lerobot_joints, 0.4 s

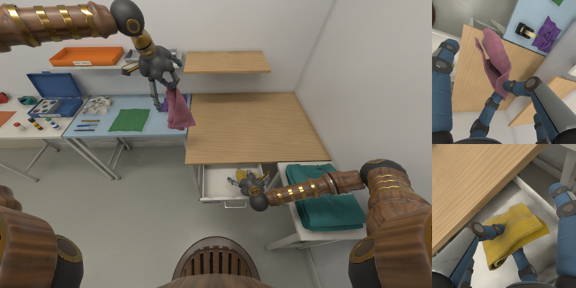R joints 52 66 -146 121 -12 -78 -71, 535 -194 778, 72 -4 -70, -70 -7 -71, 8, tips 0 -11 178, 116 0 177, -2 16 180, -116 0 177. L joints 53 109 -88 108 -85 68 128, 744 203 1263, 36 -12 -93, 35 94 1, 0, tips 0 11 176, 116 0 177, 1 -9 175, -115 0 177. Torso joints 421. Base. Head 0 52. Camera 112 0 1658, 61 0 -79, 0 -100 0
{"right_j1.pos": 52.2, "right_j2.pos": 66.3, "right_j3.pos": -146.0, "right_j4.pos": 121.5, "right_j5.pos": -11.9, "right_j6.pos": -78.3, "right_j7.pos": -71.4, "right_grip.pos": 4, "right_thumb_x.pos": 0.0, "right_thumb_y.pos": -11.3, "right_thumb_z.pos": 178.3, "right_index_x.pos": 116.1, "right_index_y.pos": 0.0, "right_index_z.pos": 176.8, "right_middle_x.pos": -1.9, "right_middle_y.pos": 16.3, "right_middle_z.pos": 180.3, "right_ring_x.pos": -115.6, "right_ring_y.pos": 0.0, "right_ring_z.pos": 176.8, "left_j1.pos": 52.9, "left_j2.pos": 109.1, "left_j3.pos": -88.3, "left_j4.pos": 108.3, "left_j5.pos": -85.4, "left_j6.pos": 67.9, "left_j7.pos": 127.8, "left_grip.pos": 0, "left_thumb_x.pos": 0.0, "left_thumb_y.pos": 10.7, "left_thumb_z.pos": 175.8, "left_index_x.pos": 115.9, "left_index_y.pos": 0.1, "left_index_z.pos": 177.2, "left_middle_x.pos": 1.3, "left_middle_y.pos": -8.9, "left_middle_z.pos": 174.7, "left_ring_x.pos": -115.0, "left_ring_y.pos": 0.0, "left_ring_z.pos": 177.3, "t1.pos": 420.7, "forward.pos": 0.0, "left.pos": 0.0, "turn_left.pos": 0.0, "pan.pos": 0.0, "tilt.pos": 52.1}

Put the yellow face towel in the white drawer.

{"right_j1.pos": 51.4, "right_j2.pos": 65.7, "right_j3.pos": -146.0, "right_j4.pos": 120.1, "right_j5.pos": -11.0, "right_j6.pos": -78.3, "right_j7.pos": -71.9, "right_grip.pos": 0, "right_thumb_x.pos": 0.0, "right_thumb_y.pos": 15.9, "right_thumb_z.pos": 158.9, "right_index_x.pos": 115.7, "right_index_y.pos": 0.0, "right_index_z.pos": 176.9, "right_middle_x.pos": 0.1, "right_middle_y.pos": -26.0, "right_middle_z.pos": 147.8, "right_ring_x.pos": -115.7, "right_ring_y.pos": 0.0, "right_ring_z.pos": 176.4, "left_j1.pos": 52.9, "left_j2.pos": 109.1, "left_j3.pos": -88.2, "left_j4.pos": 108.4, "left_j5.pos": -85.4, "left_j6.pos": 67.9, "left_j7.pos": 127.9, "left_grip.pos": 0, "left_thumb_x.pos": 0.0, "left_thumb_y.pos": -9.8, "left_thumb_z.pos": 160.7, "left_index_x.pos": 115.8, "left_index_y.pos": 0.1, "left_index_z.pos": 177.3, "left_middle_x.pos": -0.2, "left_middle_y.pos": 20.6, "left_middle_z.pos": 151.7, "left_ring_x.pos": -115.0, "left_ring_y.pos": 0.0, "left_ring_z.pos": 177.2, "t1.pos": 420.7, "forward.pos": 0.0, "left.pos": 0.0, "turn_left.pos": 0.0, "pan.pos": 0.0, "tilt.pos": 52.1}
